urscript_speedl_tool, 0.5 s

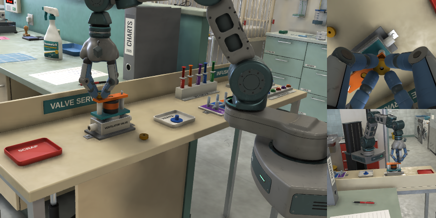R -168 303 999, 0 100 0, -78 0 62, 20, tips 0 -19 156, 20 0 155, 0 20 155, -20 0 156. Base. Camera 439, 2 33 94, 100 -6 0

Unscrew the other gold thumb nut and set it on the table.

speedl(in_tool([-0.001, 0.000, -0.001, 0.00, -0.01, -2.24]), a=5)
rq_move(255)
set_thumb([0.000, -0.001, 0.002])
set_index([0.003, 0.000, 0.001])
set_middle([0.000, 0.002, 0.001])
set_ring([-0.003, 0.000, 0.003])
set_base([0.000, 0.000, 0.000])
